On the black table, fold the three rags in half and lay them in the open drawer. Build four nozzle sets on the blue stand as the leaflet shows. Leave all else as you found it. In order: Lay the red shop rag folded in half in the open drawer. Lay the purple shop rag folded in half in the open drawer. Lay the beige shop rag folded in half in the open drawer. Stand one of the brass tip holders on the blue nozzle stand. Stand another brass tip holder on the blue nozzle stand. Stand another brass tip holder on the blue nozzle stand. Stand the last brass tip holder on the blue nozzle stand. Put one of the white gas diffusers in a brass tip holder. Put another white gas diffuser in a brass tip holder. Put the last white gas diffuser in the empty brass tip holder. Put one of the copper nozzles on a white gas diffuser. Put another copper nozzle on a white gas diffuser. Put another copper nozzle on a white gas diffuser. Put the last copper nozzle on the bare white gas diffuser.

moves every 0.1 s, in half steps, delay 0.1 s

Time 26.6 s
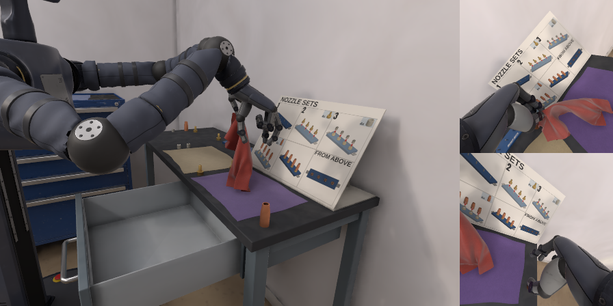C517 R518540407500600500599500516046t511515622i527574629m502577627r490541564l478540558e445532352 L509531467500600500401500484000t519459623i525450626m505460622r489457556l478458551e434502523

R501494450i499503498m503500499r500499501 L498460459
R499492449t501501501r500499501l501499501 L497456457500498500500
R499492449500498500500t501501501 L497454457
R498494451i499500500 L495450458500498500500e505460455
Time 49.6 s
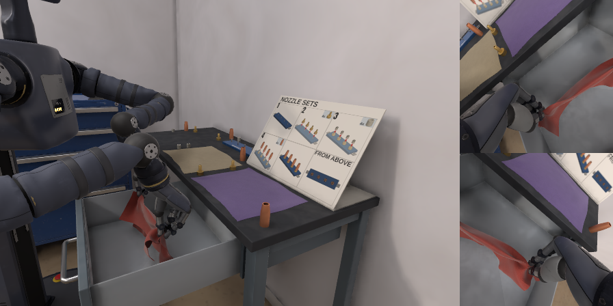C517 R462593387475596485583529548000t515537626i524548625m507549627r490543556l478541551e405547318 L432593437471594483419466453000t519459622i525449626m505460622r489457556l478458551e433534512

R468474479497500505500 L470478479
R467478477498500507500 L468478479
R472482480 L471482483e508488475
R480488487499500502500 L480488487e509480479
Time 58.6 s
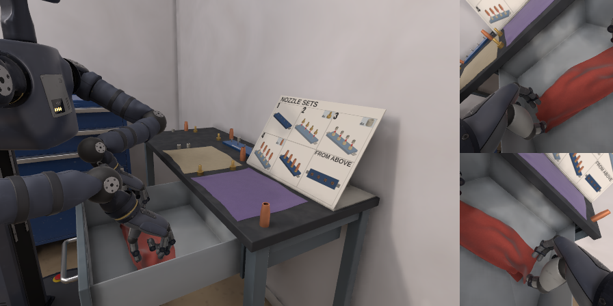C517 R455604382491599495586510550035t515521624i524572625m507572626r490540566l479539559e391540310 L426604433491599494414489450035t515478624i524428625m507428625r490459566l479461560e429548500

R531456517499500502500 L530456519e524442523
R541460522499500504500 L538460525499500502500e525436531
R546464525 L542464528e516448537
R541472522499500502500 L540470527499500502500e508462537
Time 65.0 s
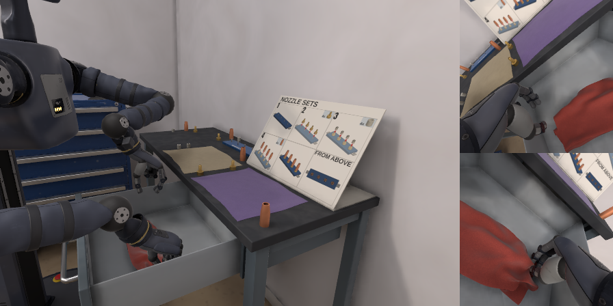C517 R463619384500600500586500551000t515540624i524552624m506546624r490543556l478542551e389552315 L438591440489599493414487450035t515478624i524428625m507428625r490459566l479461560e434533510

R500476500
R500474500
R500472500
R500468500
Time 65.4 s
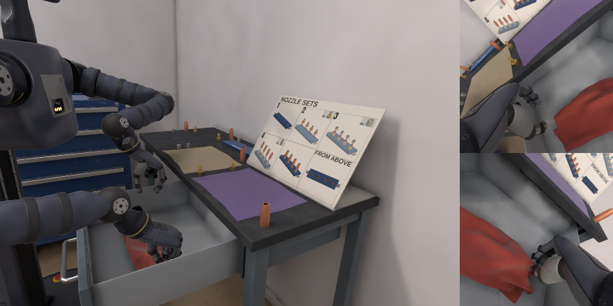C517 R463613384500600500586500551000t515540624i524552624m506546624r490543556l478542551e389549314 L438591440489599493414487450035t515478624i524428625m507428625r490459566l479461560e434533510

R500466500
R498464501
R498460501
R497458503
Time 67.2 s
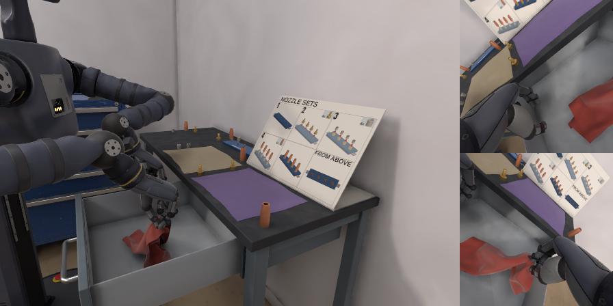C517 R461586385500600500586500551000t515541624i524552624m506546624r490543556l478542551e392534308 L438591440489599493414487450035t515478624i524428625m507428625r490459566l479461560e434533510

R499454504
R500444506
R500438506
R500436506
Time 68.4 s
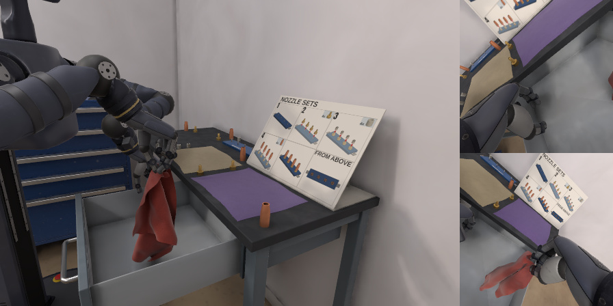C517 R461548388500600500586500550000t515541624i524553624m506546624r490543556l478542551e404530311 L438591440489599493414487450035t515478624i524428625m507428625r490459566l479461560e434533510

R500438506
R500438506
R500438506
R500440506
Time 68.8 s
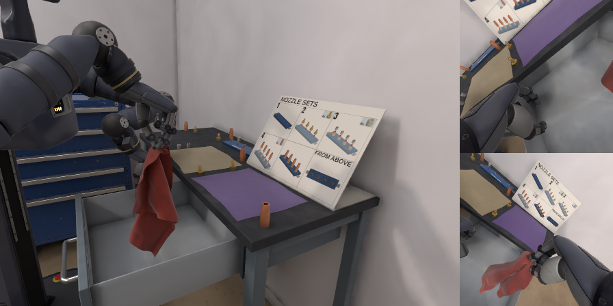C517 R461536389500600500586500551000t515541624i524553624m506546624r490543556l478542551e413529315 L438591440489599493414487450035t515478624i524428625m507428625r490459566l479461560e434533510

R500450506
R499464504
R499482502
hold
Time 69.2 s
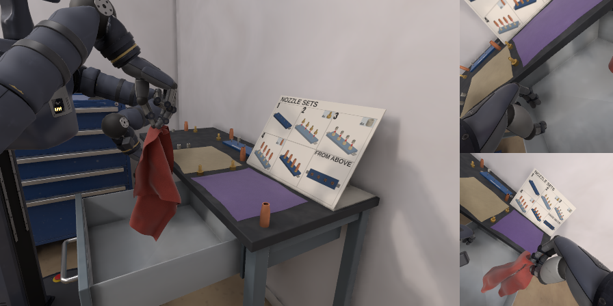C517 R461526391500600500586500551000t515541623i524553624m506546624r490543556l478542551e419527318 L438592441489599493414487450035t515478624i524428625m507428625r490459566l479461560e434533510

hold
hold
hold
hold
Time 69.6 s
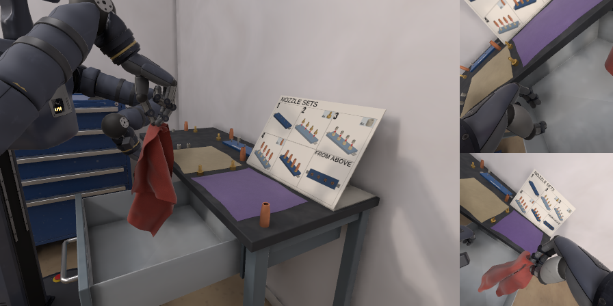C517 R461526391500600500586500551000t515541623i524553624m506546624r490543556l478542551e419527318 L438591440489599493414487450035t515478624i524428625m507428625r490459566l479461560e434533510

hold
hold
hold
hold
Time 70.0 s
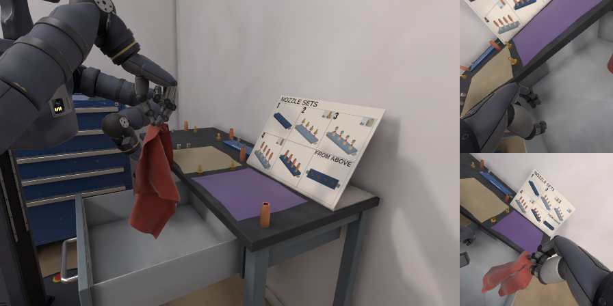C517 R461526391500600500586500551000t515541623i524553624m506546624r490543556l478542551e419527318 L438591440489599493414487450035t515478624i524428625m507428625r490459566l479461560e434533510

hold
hold
hold
hold
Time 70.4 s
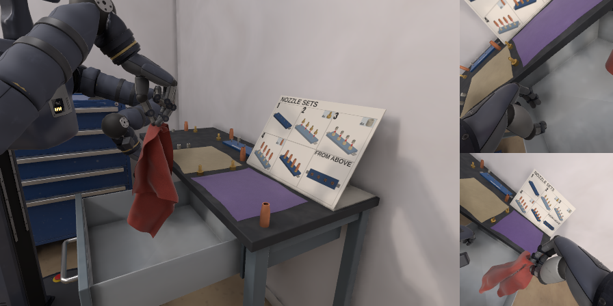C517 R461526391500600500586500551000t515541623i524553624m506546624r490543556l478542551e419527318 L438591440489599493414487450035t515478624i524428625m507428625r490459566l479461560e434533510

hold
hold
hold
hold
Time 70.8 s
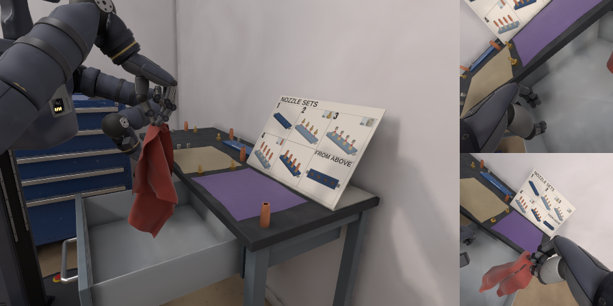C517 R461526391500600500586500551000t515541623i524553624m506546624r490543556l478542551e419527318 L438591440489599493414487450035t515478624i524428625m507428625r490459566l479461560e434533510

hold
hold
hold
hold
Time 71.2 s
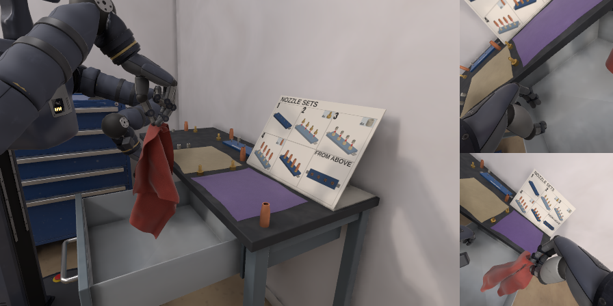C517 R461526391500600500586500551000t515541623i524553624m506546624r490543556l478542551e419527318 L438591440489599493414487450035t515478624i524428625m507428625r490459566l479461560e434533510

hold
hold
hold
hold
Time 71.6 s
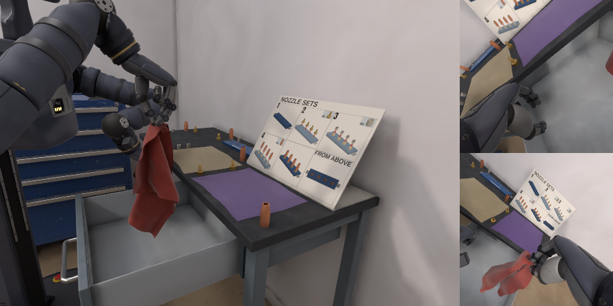C517 R461526391500600500586500551000t515541623i524553624m506546624r490543556l478542551e419527318 L438591440489599493414487450035t515478624i524428625m507428625r490459566l479461560e434533510

L499498502
R501500504 L497492513
R502502508501500502500 L494484526e502474524
R504506514499500504500 L488474542e503454536
R503512520497500505500 L486466551e499450546
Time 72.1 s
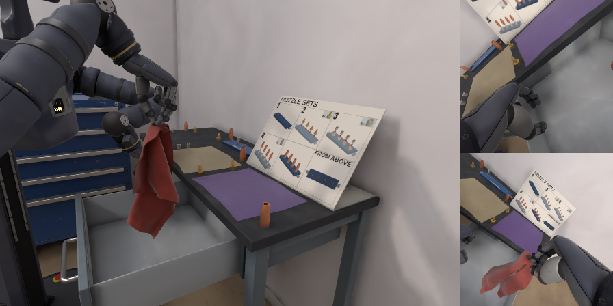C517 R461527391499600500586501551000t515541623i524553624m506546624r490543556l478542551e421527320 L437589444489599493414487450035t515478624i524428625m507428625r490459566l479461560e435528515

R502516522497500503500 L485466553e498442546
R500518525497500503500 L484468552e496432542
R500520523497500505500 L485470545e494432534
R500524525e511496510 L485474539501500502500e490454534
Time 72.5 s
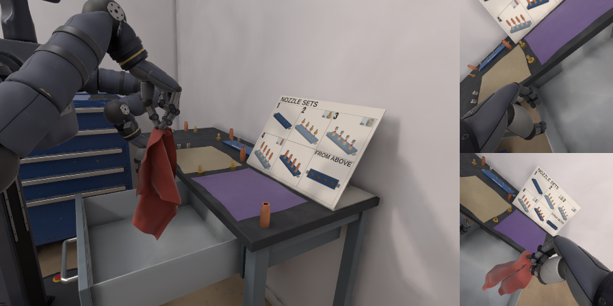C517 R462530396496600497586505551000t515541623i524553624m506546624r490543556l478542551e425529324 L434582455489599493414487450035t515478624i524428625m507428625r490459566l479461560e434514524

R498526525499500502500e504490501 L486480533e486476533
R495528528497500503500e511498510 L487482528
R493534535497500505500 L486484526
R490542540 L486486526
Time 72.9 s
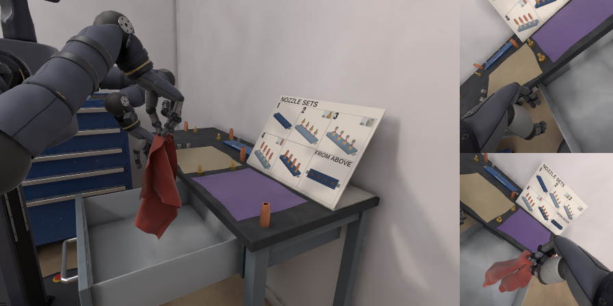C517 R461536402493600495586508550000t515541623i524553624m506546624r490543556l478542551e427529326 L431578462488599493414486450035t515478624i524428625m507428625r490459566l479461560e431510530

R488546540499500502500 L486486524
R486550541499500502500 L487486520
R487552536499500504500 L488490518
R489554530497500505500 L491492515
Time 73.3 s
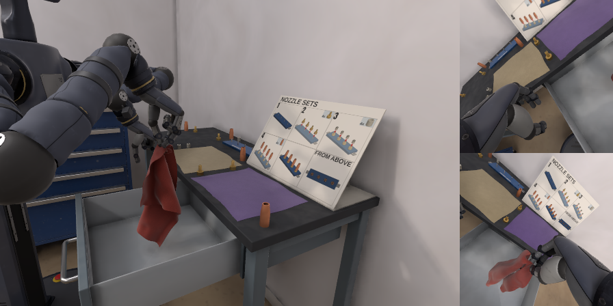C517 R459547411491599494586511550000t515541623i524553624m506546624r490543556l478542551e430535331 L428575467488599493414486450035t515478624i524428625m507428625r490459566l479461560e429509535

R493554520 L494494510
R497556511499500502500
R500556500 L499500498
R503558495 L502500493
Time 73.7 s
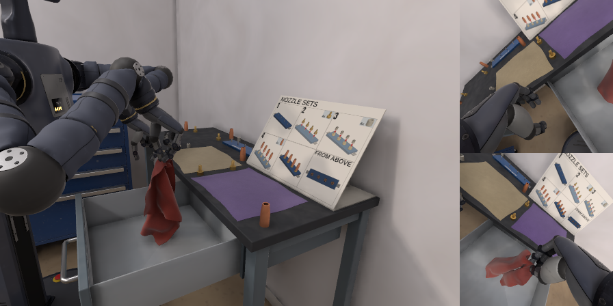C517 R458558414488599493585514550000t515541623i524553624m506546624r490543556l478542551e428541332 L427574469488599493414486450035t515478624i524428625m507428625r490459566l479461560e428508536

R506558490 L506500490
R507554486 L507500488
R509550479 L509504479
R512546474e465516476 L511510470
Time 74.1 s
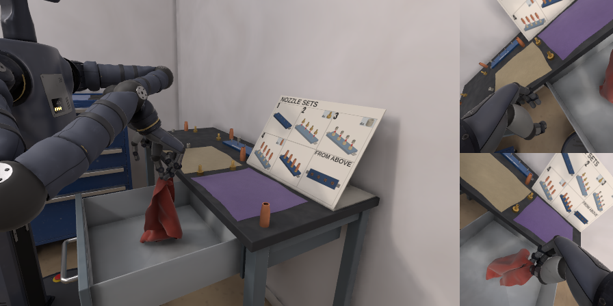C517 R459570412488599493585514550000t515541623i524553624m506546624r490543556l478542551e422544328 L428574467488599493414486450035t515478624i524428625m507428625r490459566l479461560e430509533

R518544464e464506472 L515516461
R520542460 L517522454
R522538457 L518528452e521512447
R520536460i498494498 L519530454e517516448
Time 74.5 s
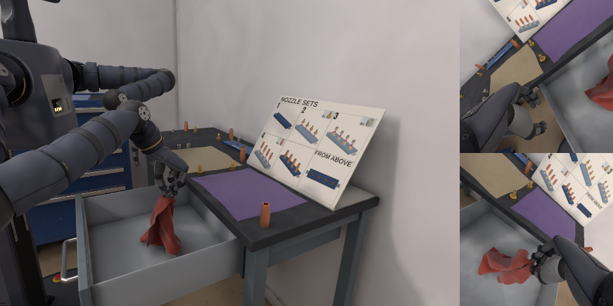C517 R462580404488599493585514550000t515541623i524553624m506546624r490543556l478542551e414544322 L431578458488599493414486450035t515478624i524428625m507428625r490459566l479461560e434512524

R518536464 L520530458e513520455
R517536469 L520532460
R515538471 L520536464
R515536471 L520538466
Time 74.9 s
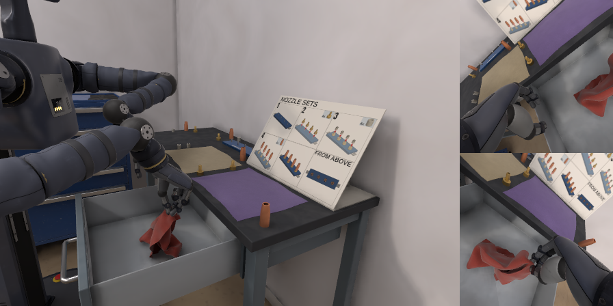C517 R466588397488599493585514550000t515541623i524553625m506546624r490543556l478542551e409542318 L435585449488599493414486450035t515478624i524428625m507428625r490459566l479461560e436517515

R516534473 L522540465
R515532478 L520542466
R511524480 L516538475
R509516487 L512528482e498528484
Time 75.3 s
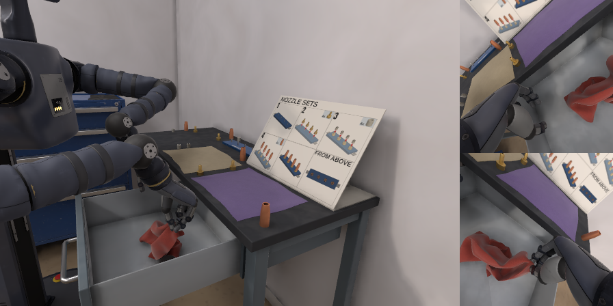C517 R470595391488599493585514550000t515541623i524553625m506546624r490543556l478542551e407542317 L440595441488599493414486450035t515478624i524428625m507428625r490459566l479461560e437522508

R505508495 L508514490
hold
hold
hold
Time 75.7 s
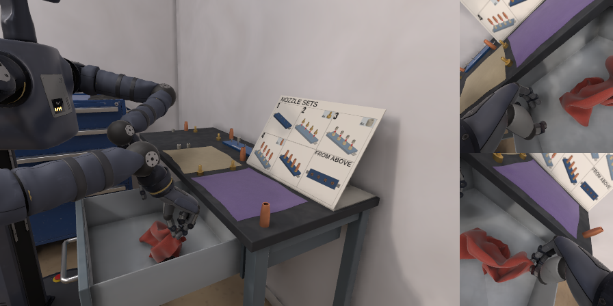C517 R470596390488599493585514550000t515541623i524553625m506546624r490543556l478542551e407542317 L441596439488599493414486450035t515478624i524428625m507428625r490459566l479461560e437525507

hold
L508508498501500498500t500496500i500504500m500503500
L517518495503500495500t500495500m500504500
L527530491503500495500t500499500i500501500m500501500
L532536490504500493500t500495499i500502500m500502500l500500499
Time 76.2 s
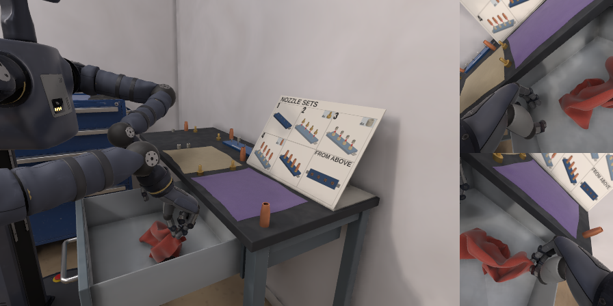C517 R470596390488599493586514550000t515541623i524553625m506546624r490543556l478542551e407542317 L444599439490599494414489450028t515475624i524432625m507431625r490459566l479461560e437526505

L531538486506500490500t500499500i500501500l500499500
L527536483504500491500t500495499i500503500e494532470
L524536479504500493500t501491498i499505499m500504499r500500497l500499498e489544474
L523534477504500493500t500501500i501500500m500501500r500501500l500501500e485550475
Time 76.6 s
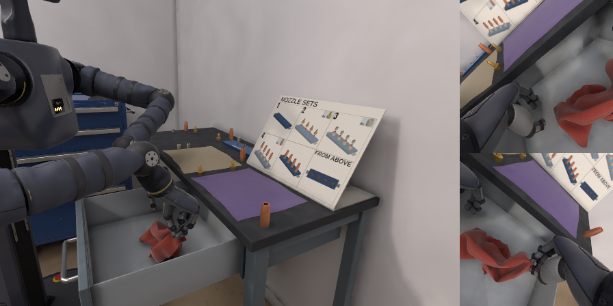C517 R470596390488599493586514550000t515541623i524553625m506546624r490543556l478542551e407542317 L450607435496600498414495450024t515472624i524433625m507432625r490459566l479460559e435533499

R500500500 L517534479502500493500i500498500l500501501e484550477
L512532484502500493500r500500502l500500501e481550484
L506530492i500499500m500499501e483540492
L501528498e485532498
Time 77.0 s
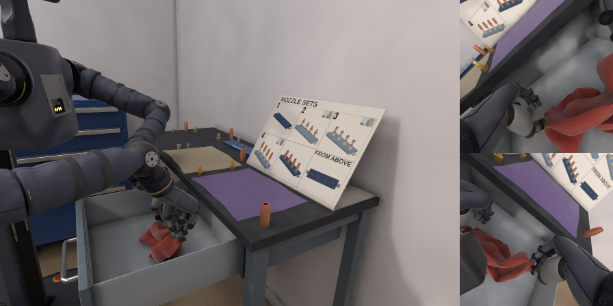C517 R470596390488599493585514550000t515541623i524553625m506546624r490543556l478542551e407542317 L454614431500600500413500450025t515473624i524433625m507433625r490460566l479461559e432543495

L498526501e488526501
L499522502e488524501
L501518502e488524503
L500514500e488522501
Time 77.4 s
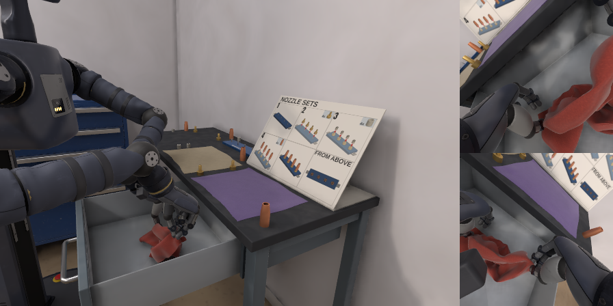C517 R470596390488599493585514550000t515541623i524553625m506546624r490543556l478542551e407542317 L454619431500600500413500450026t515474624i524433625m507433626r490460566l479461559e429548496

L500510500e488520501
L500506500e490516503
hold
hold
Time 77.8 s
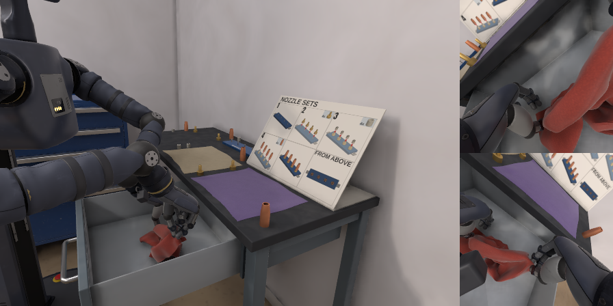C517 R470596390488599493586514550000t515541623i524553625m506546624r490543556l478542551e407542317 L454621431500600500413500450026t515473624i524433625m507433626r490460566l479461559e427551496

Lt500501501
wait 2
Lt501495500i500504500m500506500
hold
Lt500495500i500504500m500506500
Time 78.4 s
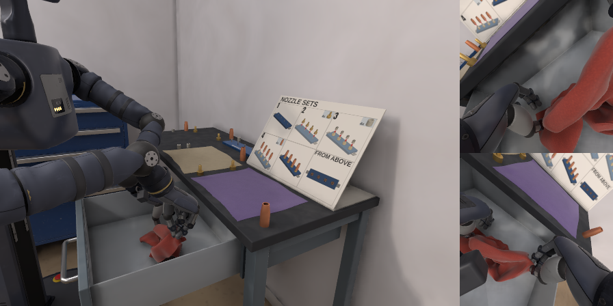C517 R470596390488599493586514550000t515541623i524553625m506546624r490543556l478542551e407542317 L454621431500600500413500450019t515471624i524435625m507437626r490460566l479461559e427551496

Lt500496500i500504500m500506500
Lt500496500i500504500m500506500
Lt500496500i500505500m500506499
Lt500495500i500505500m500506499
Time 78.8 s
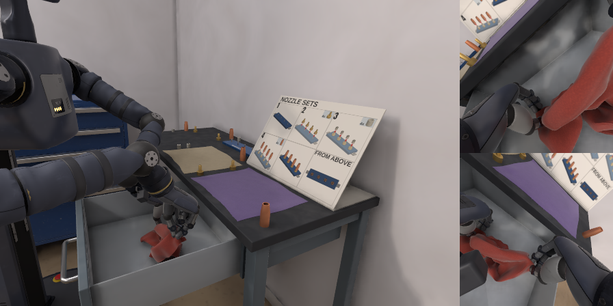C517 R470596390488599493586514550000t515541623i524553625m506546624r490543556l478542551e407542317 L454621431500600500413500450011t514467624i524439625m507442626r490460566l479461559e427551496

Lt501495500i500505500m500507499
Lt501494500i500505500
Lt501498499i499506499m499506499
Li499507499m499507499
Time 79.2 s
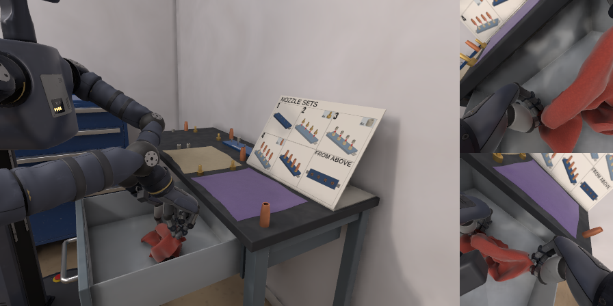C517 R470596390488599493586514550000t515541623i524553625m506546624r490543556l478542551e407542317 L454621431500600500413500450003t514465625i524445626m507448626r490460566l479461559e427551496

Li499506499
Li500505500
Li500505499
Lt501497499i499501499
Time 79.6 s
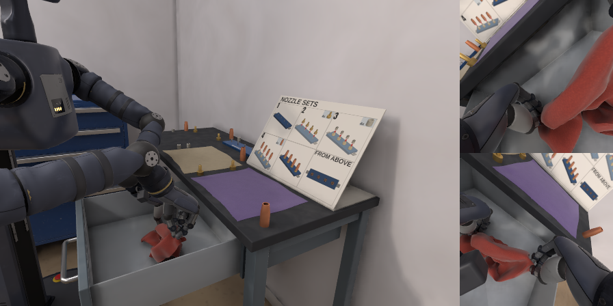C517 R470596390488599493586514550000t515541623i524553625m506546624r490543556l478542551e407542317 L454621431501600500413500450000t514465624i524449626m506453625r490460566l479461559e427551496

Lt501491498i498504498m500504498r500500498l500500499
Lt502486496i498506498m499506497r500500497l500500497
Lt502485495i498507497m499507496l501500497
Lr500500497
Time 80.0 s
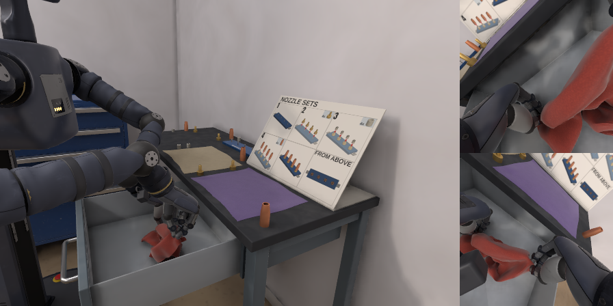C517 R470596390488599493586514550000t515541623i524553625m506546624r490543556l478542551e407542317 L454621431501600500413500450000t514463624i524450626m506454625r490460564l479460557e427551496

Lt503486495i498507497r500500497l501499498
Ll500500498
Lr500500497l500500498
Ll500500498
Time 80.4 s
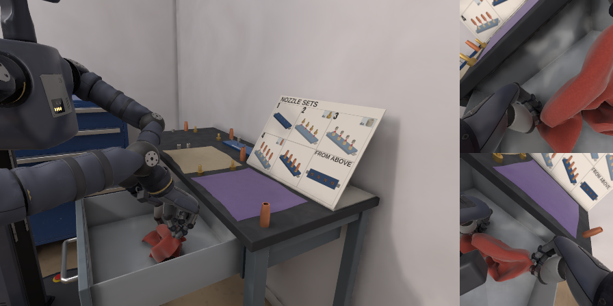C517 R470596390488599493586514550000t515541623i524553625m506546624r490543556l478542551e407542317 L454621431501600500413501450000t514463624i524449625m506454625r491460560l479460554e427551496

Lr499500497l500499498
Ll500499498
Lr500499498l500499498
hold
Lr500499499l500499499
Lr499499499
hold
Lr500499499
L498502501r500498499
L498498501e494508502
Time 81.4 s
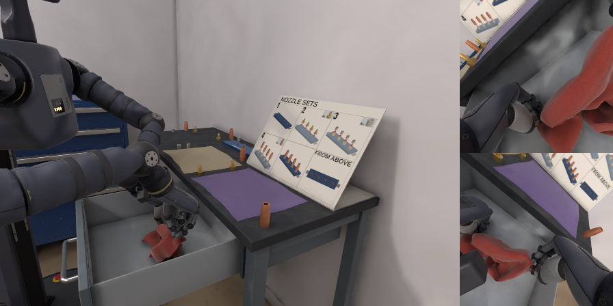C517 R470596390488599493586514550000t515541623i524553625m506546624r490543556l478542551e407542317 L454621431501600500413501450000t514463624i524449625m506454625r490458556l478458551e427551496

L498490501e493512504
R500498500 L496482501e494510508
R500494500 L497474503e498502509
R500492500 L497472503
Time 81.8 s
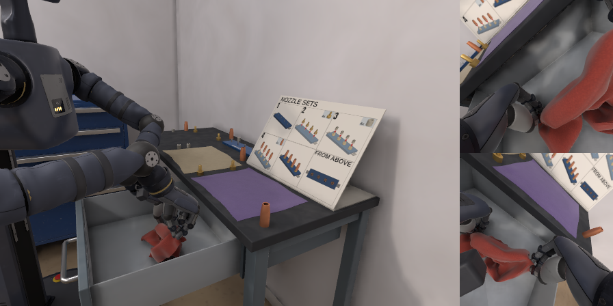C517 R470596390488599493585514550000t515541623i524553625m506546624r490543556l478542551e407542317 L453618432500600500413500450000t515461623i524450625m506456624r490457556l478458551e426553498

R500494500 L495470503t502489496e510484508
R500494500 L492470508499500502500e513478511
R500490500 L487470514497500505500e509480520
R500488500 L480468520498500507500
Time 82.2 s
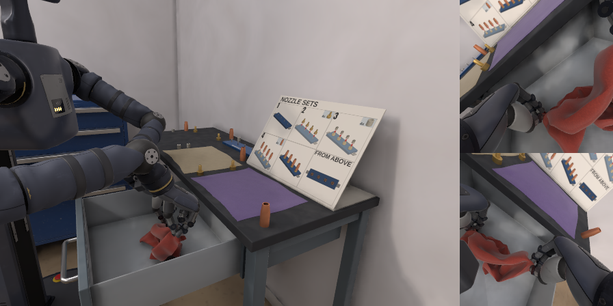C517 R470594390488599493586514550000t515541623i524553625m506546624r490543556l478542551e407541317 L452611433499600499413499450000t515461623i524450625m506456624r490457556l478458551e428549501

R500486500 L473466524498500507500
R502484499 L472464526497500505500
R501482498 L472462526497500505500
R499482498 L475460523497500505500
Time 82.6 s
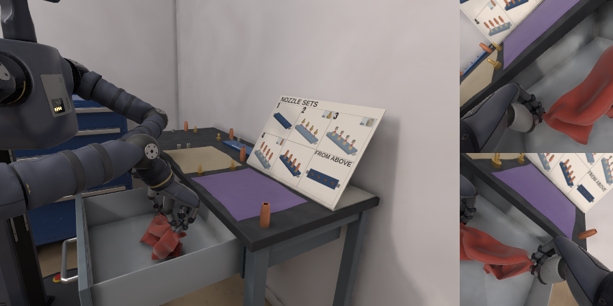C517 R471592390488599493585514550000t515541623i524553625m506546624r490543556l478542551e407540316 L446604438496600497414495450000t515461623i524450625m506456624r490457556l478458551e428548508

R499480498 L478458518497500505500e508478523
R497478497 L478456512497500505500e516462514
R497474495 L479452507497498505500e520452505
R494472493 L478450504499500504500e521450501
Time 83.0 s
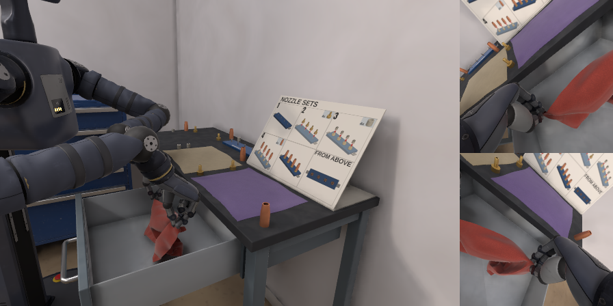C517 R470587389488599493586514550000t515541623i524553625m506546624r490543556l478542551e407538315 L441595441492600495414491450000t515461623i524450625m506456624r490457556l478458551e431541511

R492470494 L480448501499500504500e520448499
R493468496 L483446498498500507500e518446497
R495466497 L487446499e518440497
R498464499 L494448500e516440500
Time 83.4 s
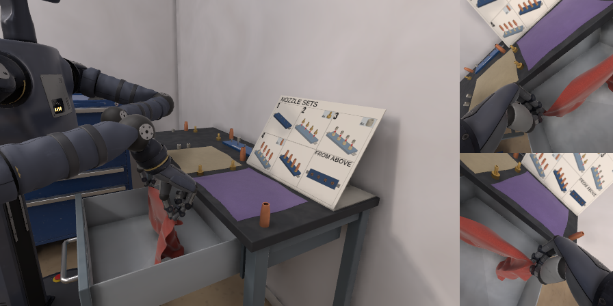C517 R469580388488599493586514550000t515541623i524553625m506546624r490543556l478542551e407535314 L437582442489599493414487450000t516459623i524452625m506456624r490457556l478458551e435529511

R499460498 L498446501e514436498
R499456498 L498446501e512430499
R500454500 L498446501e509430502
R500452500 L498444501m500501498e506428498
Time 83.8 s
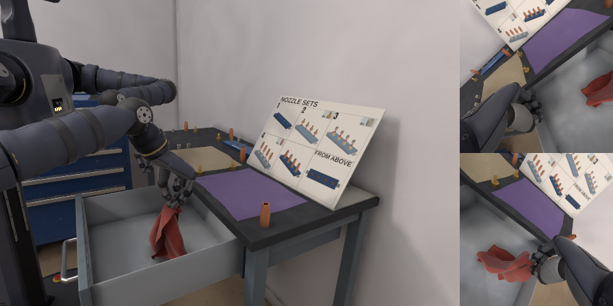C517 R469572387488599493586514550000t515541623i524553625m506546624r490543556l478542551e408532313 L437573442489599493414487450000t516459623i524452625m506456624r490457556l478458551e437515511

R500450500e509496502 L501444502e502428499
R500448500e513492503 L501446502e498428501
R502448499 L500450500t500498500i499501500m500499500r500499498l500499499e496434499
R502460499 L500460500t499500501i499500500m500498501r500500501l501500500e494450502
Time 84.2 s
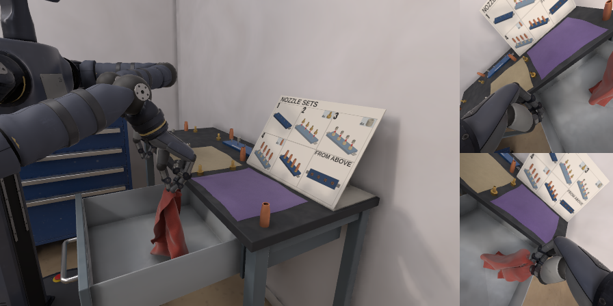C517 R469561387488599493586514550000t515541623i524553625m506546624r490543556l478542551e411530314 L437561442489599493414487450000t516459623i524451625m506454624r490457556l478458551e437500510

R502474499 L500474500r500501502l501501502e496470501
R500490500 Lr500502504l501502503e499488502
Li500502499l500501503
Lr500501502l500501502
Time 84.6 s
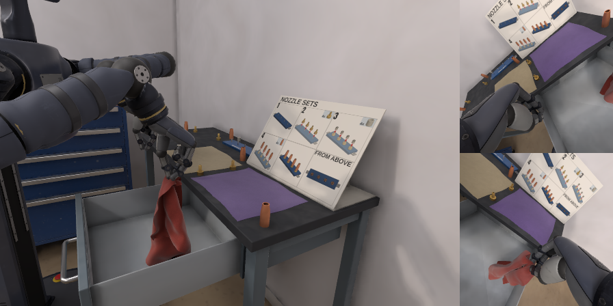C517 R469556387488599493586514550000t515541623i524553625m506546624r490543556l478542551e412529314 L437556442489599493414487450000t516460624i523450625m506452625r490458558l479459553e437496510

hold
Lr500500501
hold
hold
